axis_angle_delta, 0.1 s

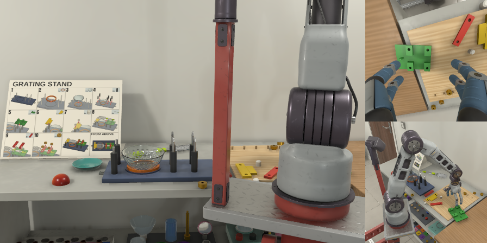R 710 31 976, 0 1 -100, -23 97 1, 104, tips 19 -60 147, 18 60 147, -18 59 147, -18 -60 147. Base. Camera -582 -46 1281, 90 38 -22, 39 -92 0

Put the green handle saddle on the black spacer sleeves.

position: 0.9 -2.4 -4.1; rotation: -0.15 -0.07 -0.99 3.0; gripper: 10.4; thumb: 0.0 0.0 0.0; index: 0.0 0.0 0.0; middle: 0.0 0.0 0.0; ring: 0.0 0.0 0.0
base: 0.0 0.0 0.0
